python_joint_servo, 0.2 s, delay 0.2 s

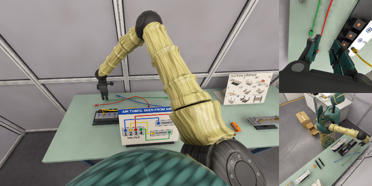R joints 113 15 30 88 -49 -38 -29, 820 -92 139, 3 10 -99, -94 34 1, 36. Torso joints 845. Base. Head -30 46. Camera 120 -40 834, 60 -35 -72, -50 -87 0
arm.servo_j([1.980, 0.256, 0.527, 1.543, -0.850, -0.661, -0.504])
arm.gripper.move(0.036)
torso.move(0.845)
base.move(0.000, 0.000, 0.000)
head.move(-0.525, 0.803)

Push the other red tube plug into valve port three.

arm.servo_j([1.844, 0.126, 0.575, 1.331, -0.842, -0.716, -0.496])
torso.move(0.846)
